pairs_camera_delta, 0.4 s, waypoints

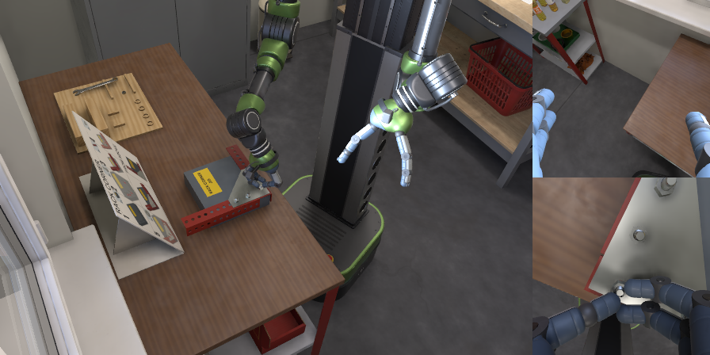R -13 25 1541, -6 66 75, -88 -39 27, 0, tips 0 -9 129, 12 11 131, -12 2 128. L 236 -21 1103, -30 94 17, -85 -34 40, 126, tips 0 75 145, 12 -74 147, -12 -74 147. Base. Camera 1229, 4 -67 -74

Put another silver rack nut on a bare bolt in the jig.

R: position x=+4 y=+5 z=-2 rotation rx=-3.1 ry=+38.1 rz=+42.1 thumb thumb_x=+0 thumb_y=+7 thumb_z=-4 index index_x=+0 index_y=-11 index_z=-6 middle middle_x=+0 middle_y=+0 middle_z=+0 | L: position x=+0 y=+1 z=+0 | base forward=+0 left=+0 turn_left=+0.0
